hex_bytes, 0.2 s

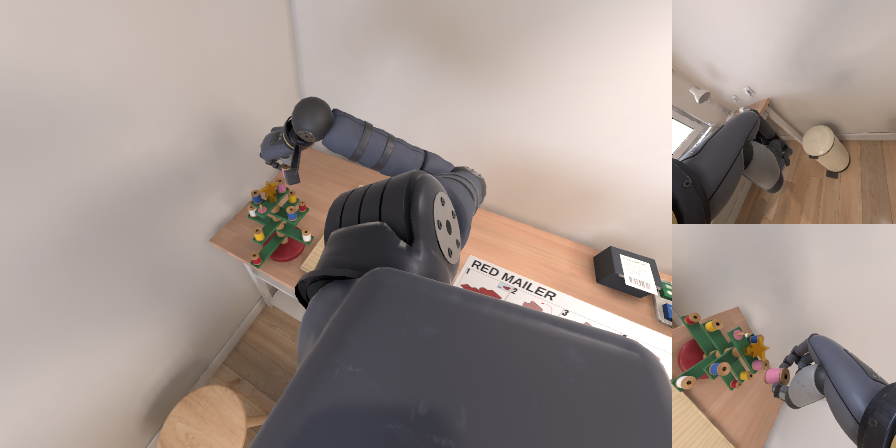R -125 430 515, 11 91 41, -97 0 24, 11, tips 15 29 124, 16 64 125, 6 45 62, -10 43 56, -22 42 51. L -405 667 -369, -25 97 -4, 96 26 10, 0, tips 21 -44 80, 18 -48 125, 6 -43 74, -10 -40 66, -22 -39 60. Base. Head -71 52. Camera 785, 0 79 61, 100 0 0

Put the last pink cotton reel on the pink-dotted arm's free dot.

8CC9996D77967FA74CFFF800800800800800800800800800800800800800800800800800800800800800FFF800800800800800800800800800800800800800800800800800800800800
